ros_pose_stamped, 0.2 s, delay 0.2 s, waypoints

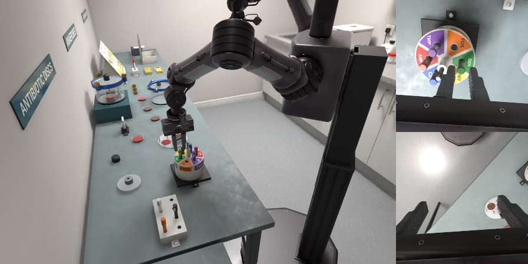R 374 -39 394, 0 0 -100, 0 100 0, 110. L 444 353 143, 1 0 -100, 70 71 0, 21. Base. Camera -9 1006 695, 42 -74 -53, -88 -47 -4
right_pose: {position: {x: 0.3740, y: -0.0386, z: 0.3944}, orientation: {x: 0.000, y: -1.000, z: 0.001, w: 0.001}}
right_gripper: {position: 0.1100}
left_pose: {position: {x: 0.4440, y: 0.3530, z: 0.1430}, orientation: {x: 0.381, y: 0.925, z: -0.001, w: 0.003}}
left_gripper: {position: 0.0213}
base: {forward: 0.0000, left: 0.0000, turn_left: 0.000}

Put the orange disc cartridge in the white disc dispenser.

right_pose: {position: {x: 0.3742, y: -0.0378, z: 0.3941}, orientation: {x: 0.000, y: -1.000, z: 0.000, w: 0.000}}
left_pose: {position: {x: 0.4350, y: 0.3772, z: 0.1675}, orientation: {x: 0.383, y: 0.924, z: -0.003, w: 0.002}}
left_gripper: {position: 0.0218}
base: {forward: 0.0002, left: -0.0003, turn_left: 0.000}
